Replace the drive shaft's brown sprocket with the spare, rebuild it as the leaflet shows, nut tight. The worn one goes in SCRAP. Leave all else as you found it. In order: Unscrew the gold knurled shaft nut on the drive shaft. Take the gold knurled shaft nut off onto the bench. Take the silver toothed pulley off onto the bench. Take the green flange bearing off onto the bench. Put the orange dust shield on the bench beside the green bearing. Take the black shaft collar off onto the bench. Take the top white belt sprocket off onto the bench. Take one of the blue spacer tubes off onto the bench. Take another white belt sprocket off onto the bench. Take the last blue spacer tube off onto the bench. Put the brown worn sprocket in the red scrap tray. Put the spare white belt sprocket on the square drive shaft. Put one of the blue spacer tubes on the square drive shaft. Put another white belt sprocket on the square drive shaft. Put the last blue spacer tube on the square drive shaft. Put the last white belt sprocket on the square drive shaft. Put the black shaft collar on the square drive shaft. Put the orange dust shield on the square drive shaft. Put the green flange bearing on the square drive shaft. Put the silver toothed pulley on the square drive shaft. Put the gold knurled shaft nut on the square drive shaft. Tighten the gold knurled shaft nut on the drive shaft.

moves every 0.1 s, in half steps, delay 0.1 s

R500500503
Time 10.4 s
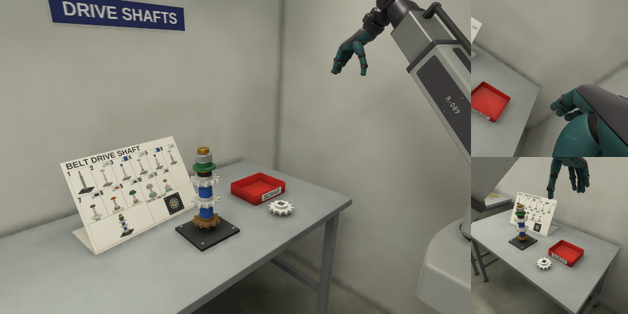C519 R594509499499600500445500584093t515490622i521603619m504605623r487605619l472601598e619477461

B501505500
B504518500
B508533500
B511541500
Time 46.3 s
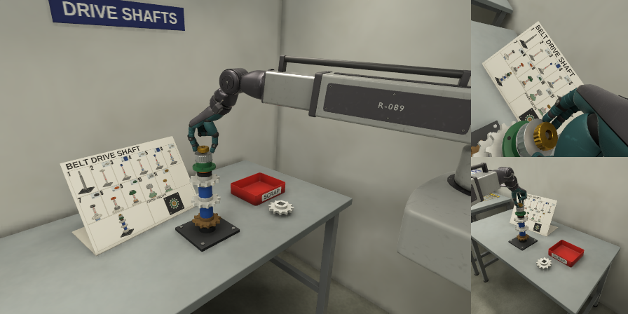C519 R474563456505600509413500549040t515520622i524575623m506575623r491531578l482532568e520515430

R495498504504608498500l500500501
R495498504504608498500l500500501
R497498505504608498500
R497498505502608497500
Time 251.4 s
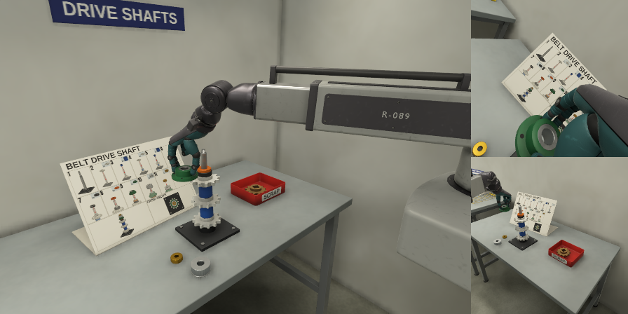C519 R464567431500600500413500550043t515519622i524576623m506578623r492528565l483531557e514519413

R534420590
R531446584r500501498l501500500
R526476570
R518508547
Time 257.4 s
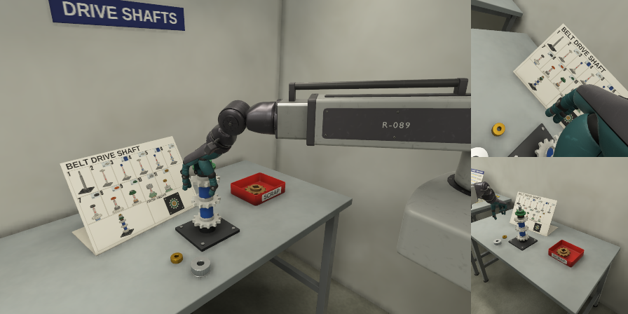C519 R473584420500600501413500550068t515506622i524589623m506589623r492532578l482532570e523532402

R502618460
R500614473
R502606484
R500584493
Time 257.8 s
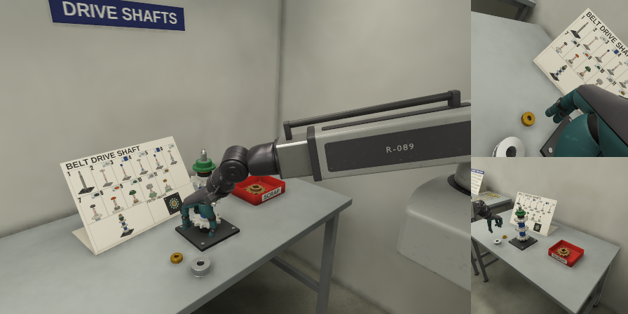C519 R473609410500600500413500550068t515506622i524589623m506589623r492532578l482532570e523553395

R501558498
R502528501
hold
R500500503
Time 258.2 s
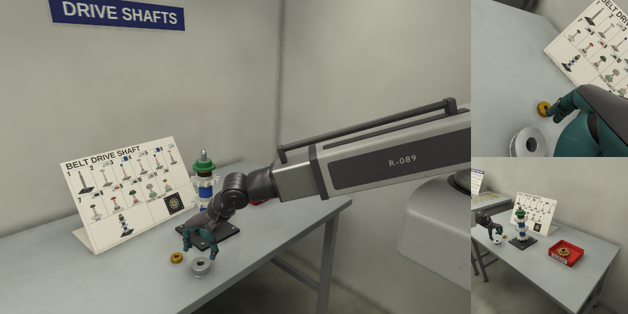C519 R473622409500600500413500550068t515506622i524589623m506589623r492532578l482532570e522564394

R500500503
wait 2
R500516503
R500532503
R500542503
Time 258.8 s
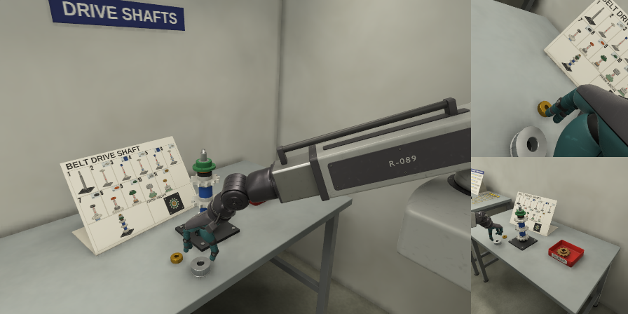C519 R473624409500600500413500550068t515506622i524589623m506589623r492532578l482532570e522565394

R500542503
R500536503
R500528503
R502516501
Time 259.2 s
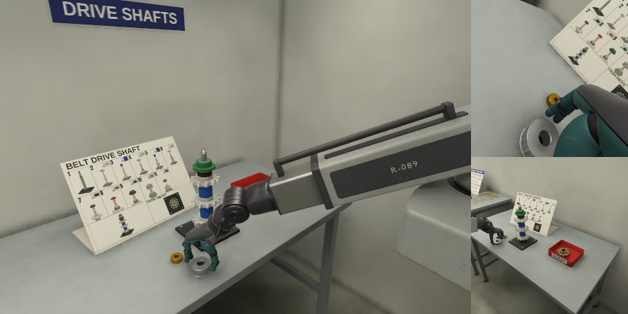C519 R473632409500600500413500550068t515506622i524589623m506589623r492532578l482532570e522572394

hold
hold
hold
Rt500504500i500499500m500496500
Rt500506500i500497500m500495500
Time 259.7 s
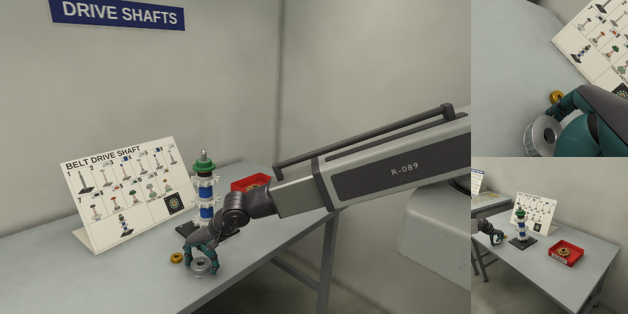C519 R474634409500600500413500550068t515506622i523589623m506589623r492532578l482532570e522574394

Ri500496500m500495500
Ri500495500m500495500
Ri500495500m500495500
Rt500501500i500495500m500495500
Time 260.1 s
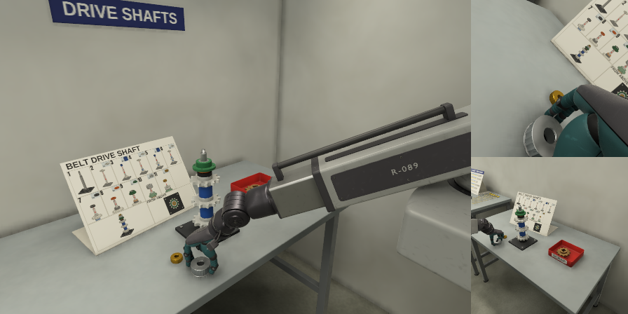C519 R474634409500600500413500550056t515512622i523584623m506582623r492532578l482532570e522574394

Rt500502500i500495500m500495500
Rt500503500i500495500m500501500
Rt500499500i500495500
Rt500503499i500499500m500497499
Rt501513498i500495500m500492499r500499497l501500498
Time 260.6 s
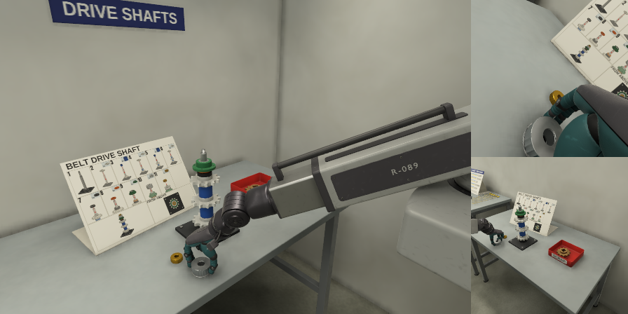C519 R474634409500600500413500550053t515512622i524578623m506581623r492532578l482532570e522574394

Rt502523495i499491499m500488497r500499496l501499496
R500488503t502523495i499489499m500488498r500499496l502499496
R500466503t501524495i499487499m500487497r500499496l502499496
R499438504t501523495r500499496l502500496
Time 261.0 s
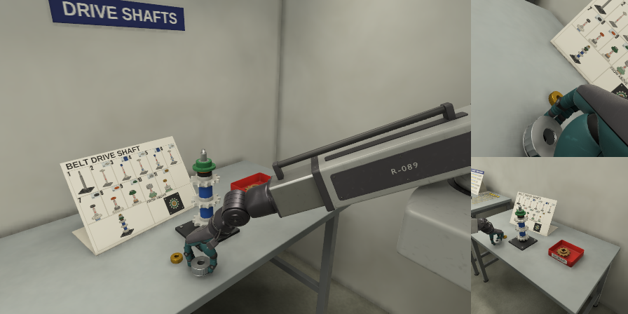C519 R474633409500600500413500550048t515515622i524578623m506578623r492531575l483531566e522573394

R500408507r500499496l501499496
R501388516r500499496l501499496
R501380523r500499496l500499496
R500380532r500499496
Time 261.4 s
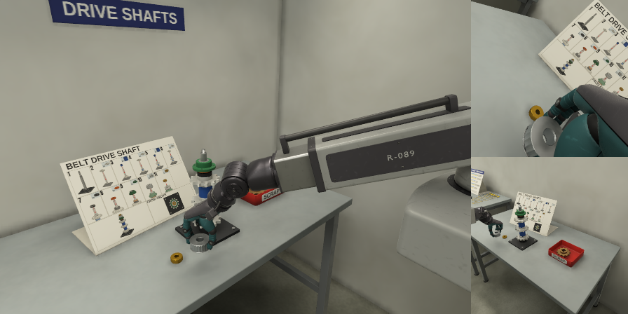C519 R474612411500600500413500550048t515514622i524577623m506578623r492529570l484530561e523558395

R500380542r500499496
R500384552r500499496l501501499
R500388559
R499392568
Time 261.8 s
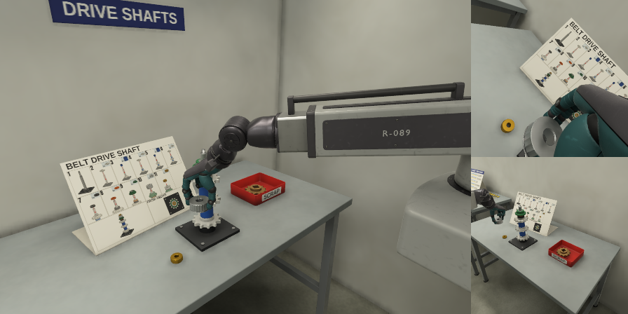C519 R474587420500600500413500550048t515514622i524577623m506578623r492528566l483530558e523537401

R500396576r499500497l500501499
R500404583
R500412590
R499424595
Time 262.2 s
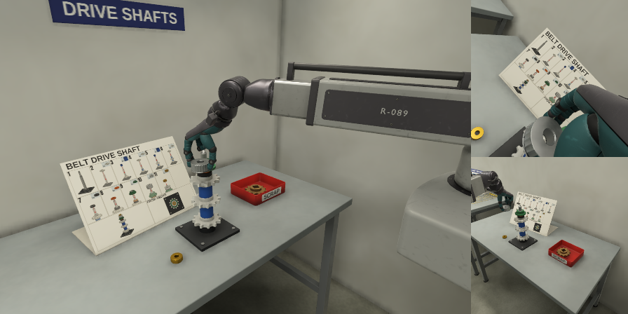C519 R473565436500600500413500550048t515514622i524577623m506578623r492528565l483531557e523519414

R501442596
R501468582
R502500556
R501514530
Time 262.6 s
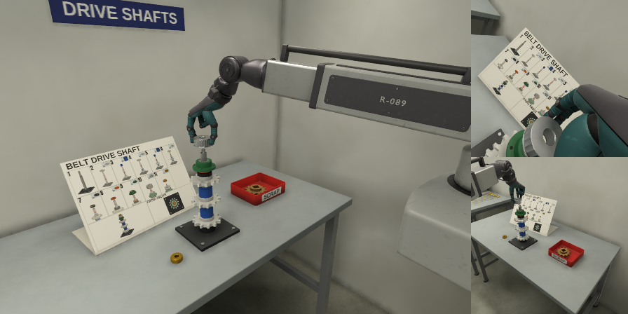C519 R473555454500600500413500550048t515514622i524577623m506578623r492528564l483531556e521509431

hold
hold
hold
hold
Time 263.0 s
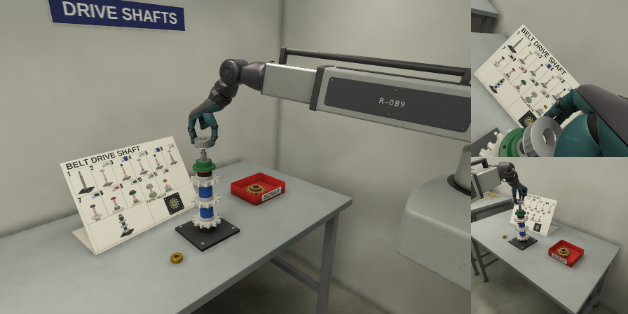C519 R473557456500600500413500550048t515514622i524577623m506578623r492528564l483531556e521510434

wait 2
R502500501
hold
Rt503524495r500501498
hold
R500502503
R499510504
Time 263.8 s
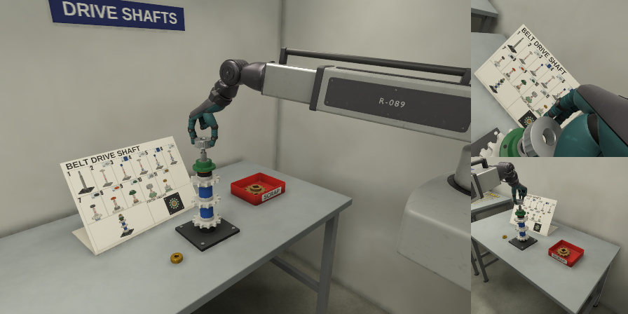C519 R473557456500600500413500550048t516514622i524577623m506578623r492529564l483531556e521511433

R498520506
R498524506
R499522504
R500522503
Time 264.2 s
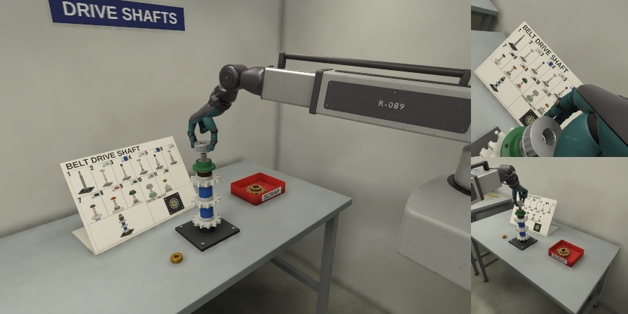C519 R473561456500600500413500550048t516514622i524577623m506577623r492529564l483531556e521514434

R502520501
R502510501
Rt501524494
hold
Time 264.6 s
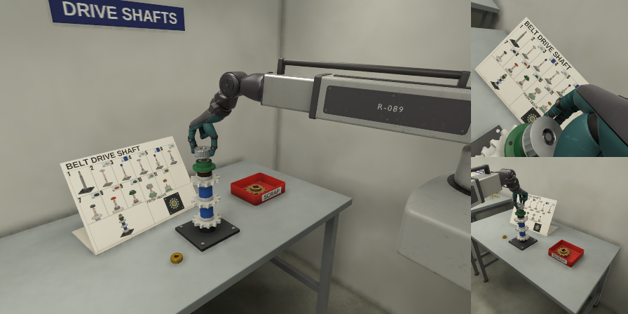C519 R473565456500600500413500550048t516514622i524577623m506577623r492529564l483531556e521517434

hold
R500508503
R500516503
R502520501
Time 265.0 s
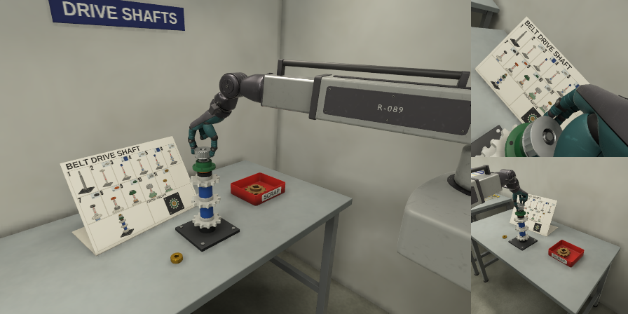C519 R473567456500600500413500550048t516515622i524578623m506578623r492529564l483531556e521519434

R502516501
R500510503
hold
hold
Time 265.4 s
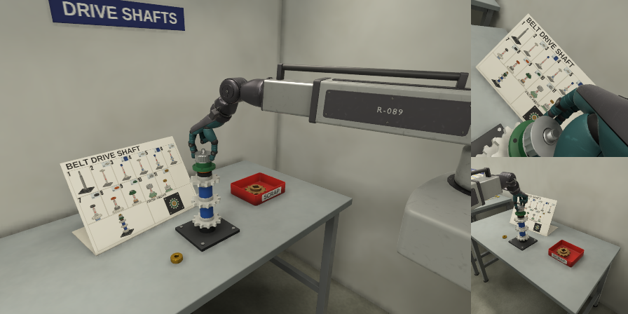C519 R473569456500600500413500550048t516515622i524578623m506578623r492529564l483531556e521520434

Rt500512498i499494499m500494498r500500499
Rt501500500i500501500m501500500r500500499l499500500
Rt500499500m500501500r499500500l499500500
Rr499500500l501500500
Rt500499500i500501500m500501500r500500501l501500500
Rt500499500m500501500r501500500
Rt500495500i500505500m500505500r500500501l500500501
Rt499492499i500509499m500508500r500500505l500499505
Rt499492499i500509499m500508500r499501510l500500509
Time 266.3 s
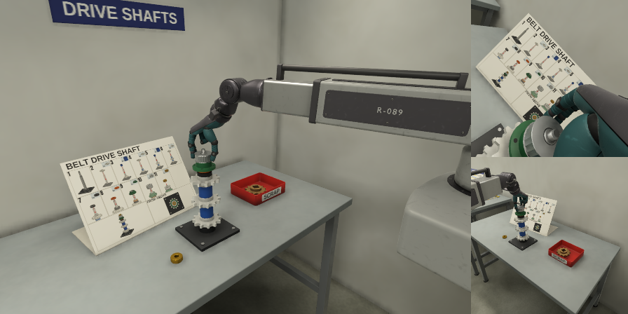C519 R473569456500600500413500550055t516511622i524581623m507581623r492529564l483531556e521521434

Rt499497500l500501510
Ri499502500r499501506l500502506
Rt500502500r500501503l500502504
Rt500501500r500501503l500501502
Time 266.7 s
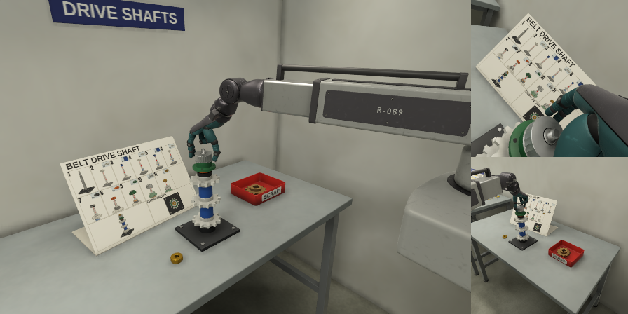C519 R473569456500600500413500550069t515505622i524590622m507589623r491530574l482531566e521521434

Rl500501502
Ri500499500r500501502l500500502
Rl500500503
hold
R502488501t500503500i500494500m500496500
R502468501t500507500i500492500m500493500
R498456496t500510500m500490500
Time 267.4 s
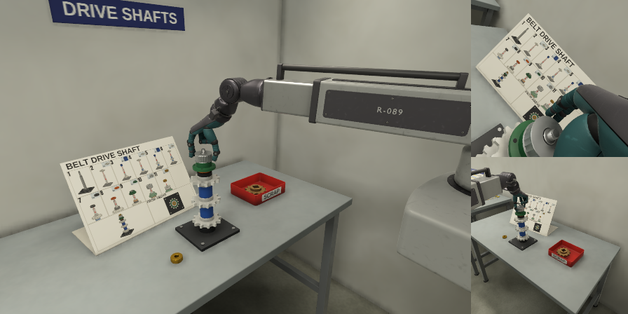C519 R473569456500600500413500550067t515506622i523588623m507588623r491531578l482532570e521520434

R494456488t500509500i500494500m500495500
R483474468501500498500t500501500i500498500m499500500
R472504443504500498500t500501499i500495500m500498499r500500498l501500500
R461536423507500497500t500495500i500499500m500498500r500500499l500500501
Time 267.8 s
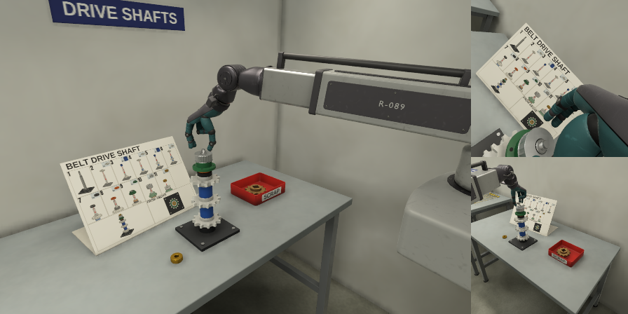C519 R471561453501600501413500550049t515516622i523579623m506581623r491531578l482532570e519513431

R460560415507500497500t500499500
R460576418507500497500t500500501i500500501m500500501
R466588427506500499500t501510499i500495500m500496499r500499498l501500499
R469598436506500499500t500501500i501500500m500499500r500499500l501500500
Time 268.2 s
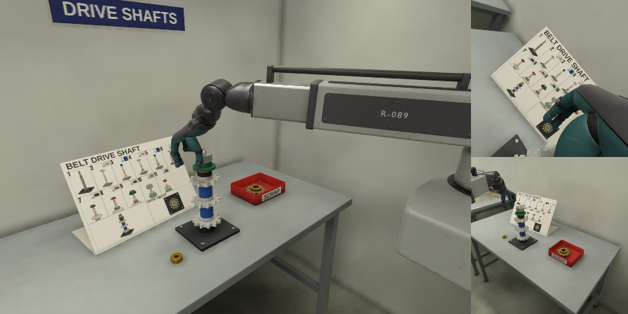C519 R462574433503600507413499550050t515514622i523578623m506579623r491532578l482532570e509527410

R474604447t500501500i500500499m500499500
R478610458503498500500t500499500i500503500m500501500
R484614467m500501500
R489614475
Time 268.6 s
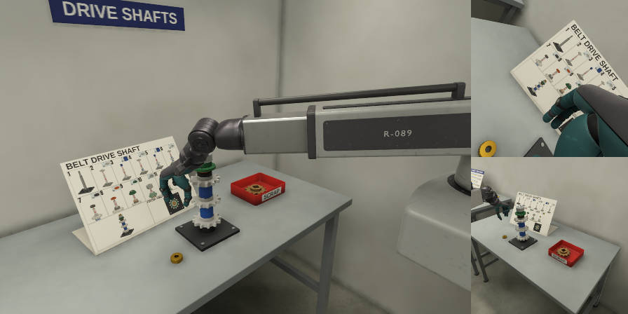C519 R457594423504599509413499550046t515517622i524577623m506577623r492531578l482532570e505542403

R493608483500500500500
R497590490
R500566497
R500540500500500500500
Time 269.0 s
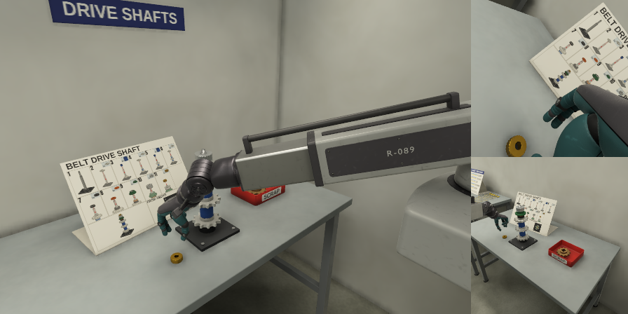C519 R455617419504599510413499550046t515517622i524578623m506578623r492531578l482532570e502561399

hold
R500502503
hold
hold
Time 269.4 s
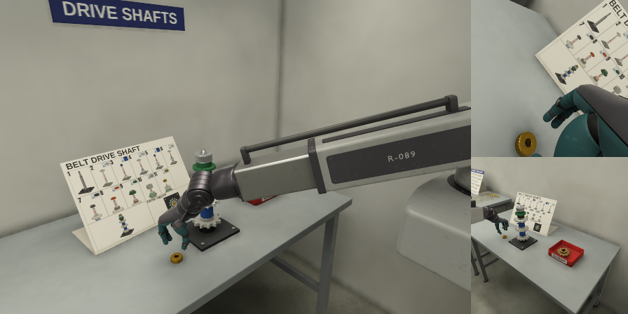C519 R455623419504599510413499550046t515517622i524578623m506578623r492531578l482532570e502565399

R500498503
hold
R500498503
R499498504
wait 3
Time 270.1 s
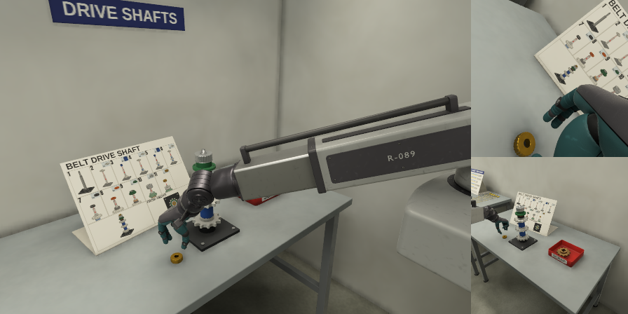C519 R455622419504599510413499550046t515517622i524578623m506578623r492531578l482532570e502565399

R502516501
R502534501
R500546500
R500548500
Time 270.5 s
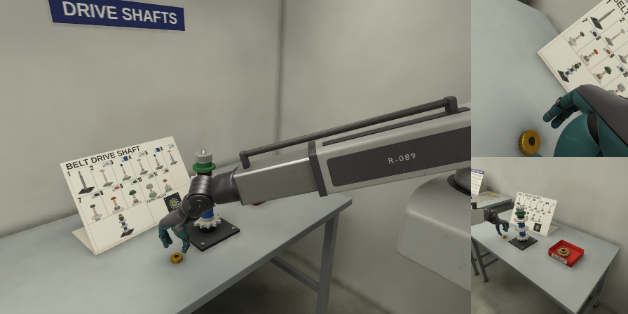C519 R455628419504599510413499550046t515517622i524578623m506578623r492531578l482532570e502570399

R502540501
R500530503
R500516503
hold
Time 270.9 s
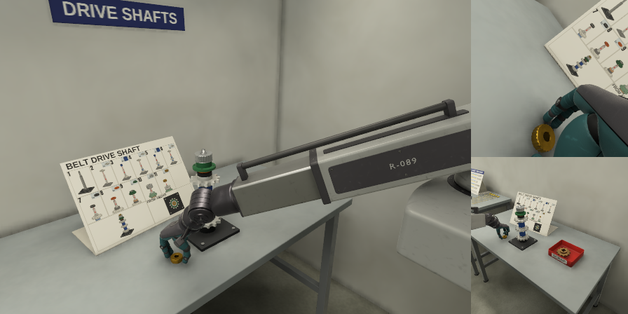C519 R455635419504599510413499550046t515517622i524578623m506578623r492531578l482532570e501576399

hold
hold
Rt499499500
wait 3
Rt500503500i500497500m500497500
Rt500504500i500495500m500495500
Ri500495500
Rt500504500i500495500m500495500
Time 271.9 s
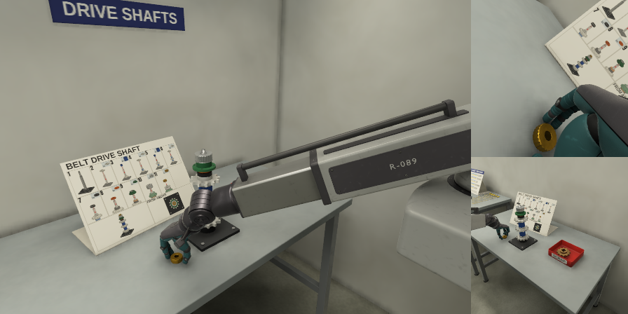C519 R455635419504599510413499550042t515519622i524576623m506576623r492531578l482532570e501576399

Ri500495500m500495500
Rt500503500i500495500m500495500
Rt500504500i500495500m500495500
Rt500504500i500494500m500495500
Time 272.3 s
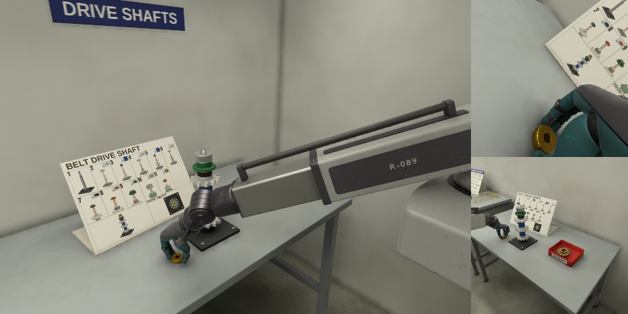C519 R455635419504599510413499550033t515522622i524570623m506570623r492531578l482532570e501576399

Rt501503499i500498499m500498499r500500499
Rt501512497i499494499m500495498r500500497l501500498
Rt502521494i499491498m499491497r500499496l501499496
Rt502523493i498489497m499489496r500499496l502499496
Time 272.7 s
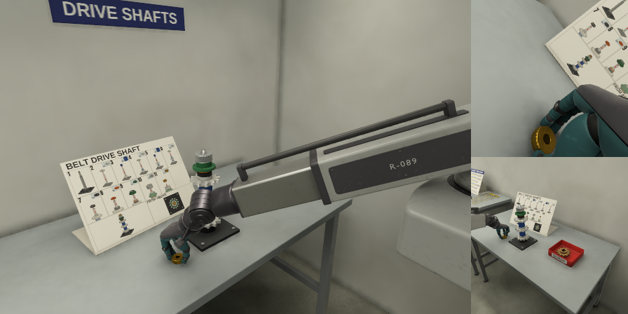C519 R455635419504599510413499550030t515523622i524567623m506568623r492531578l482532570e501576399

R500488503t503523493i498487497m499488496r500499496l502499496
R500466503r500499496l501500496
R500432503500498500500m500488496r500499496l501499496
R501400506500496500500t502523492r500499496l501499496
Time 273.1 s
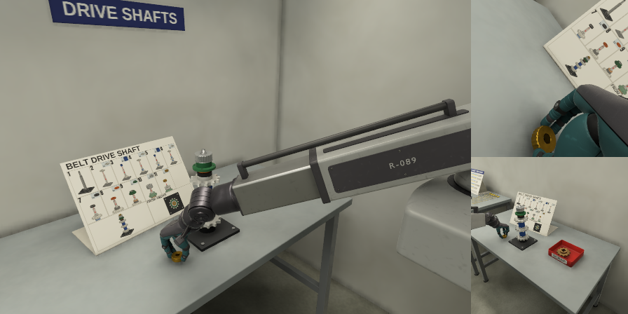C519 R455632419504599510413499550028t515524622i523567623m505567623r492530573l484531564e502574399

R506380509500490500500r500499496l501500496
R508372516500482500500
R513370524500474500500r500499496
R517372532500466500500r500499496l500500498
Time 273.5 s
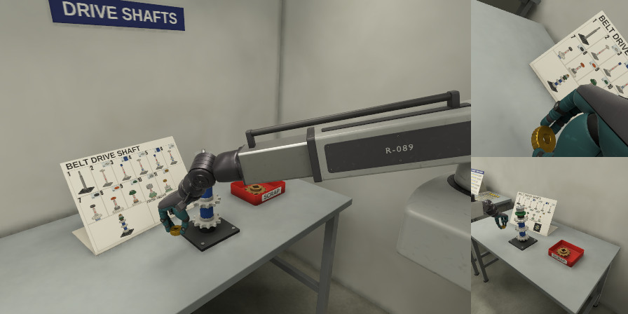C519 R456608420503599511410498543028t515524622i523567623m506567623r492529569l484530559e505553401

R519374538498454499500
R524378549498442499500
R529384560498432499500t501523493r500501498l500501500
R533390568497422500500
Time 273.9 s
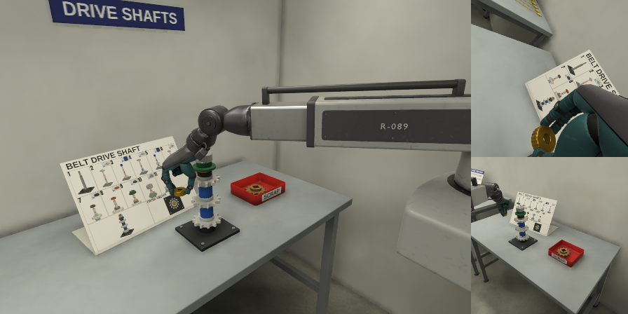C519 R460581428500599512401499511028t515524622i524567623m506567623r492528566l484530557e511531415

R536404574497414500500
R536420577497408500500r500501497
R538442578498408499500
R539462579498408499500
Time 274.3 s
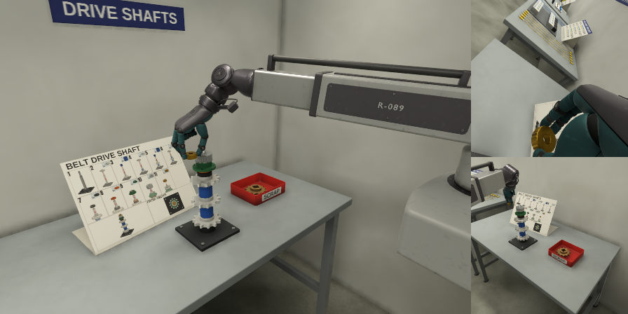C519 R467560442493599510413498452028t514524622i524567623m506567623r492529565l483531556e514513442

R533486570498420499500
R523512551497442498500
R514524529497466498500
R507516515500486497500
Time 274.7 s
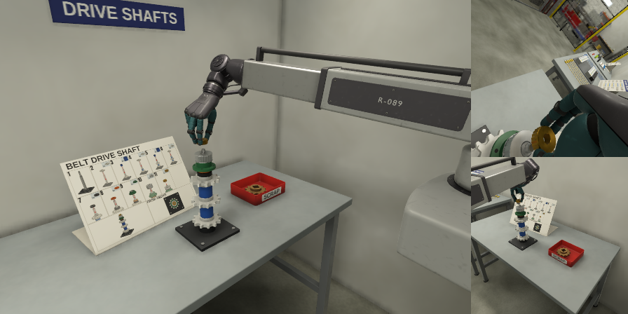C519 R473556455488599504452498412028t514524622i524567623m506567623r492529564l483531556e509510465

hold
hold
hold
R500506500500486500500
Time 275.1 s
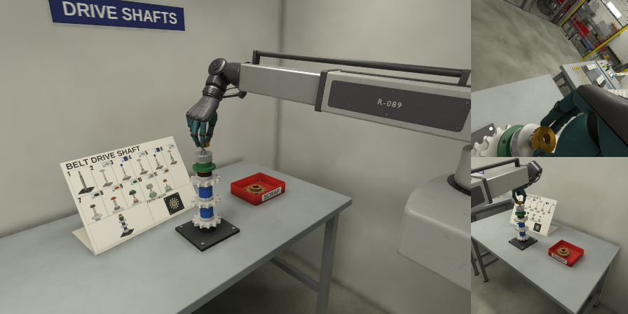C519 R474558457489599503458498409028t514524622i524567623m506567623r492529564l483531556e508511467

R497510498500472500500
R498510499498468499500
R500506500498466499500
R500504503500466500500
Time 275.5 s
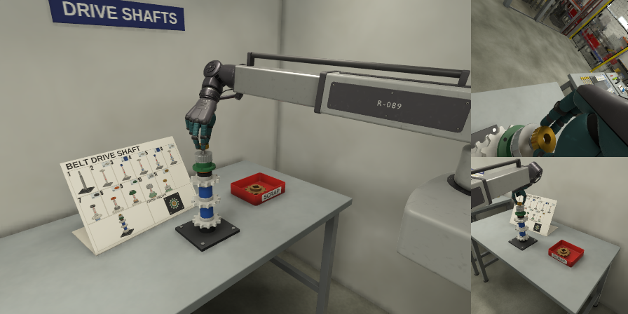C519 R474560456489599501473498404028t514524622i524567623m506567623r492529564l483531556e503513469

R500504503500468500500
R500506503500474500500
R500506503500482500500
R502504501500490500500
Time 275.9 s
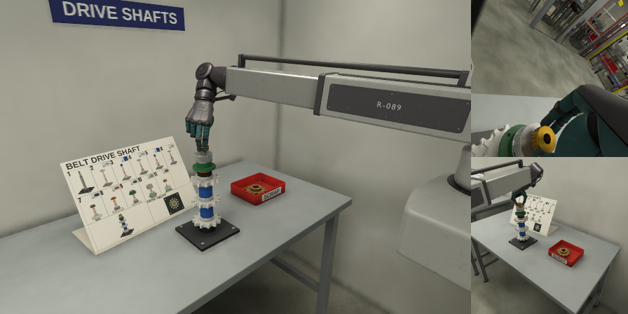C519 R474562456489599499496498400028t515524622i524567623m506567623r492529564l483531556e497514470

hold
hold
R501502506500522500500
R501502508500546500500
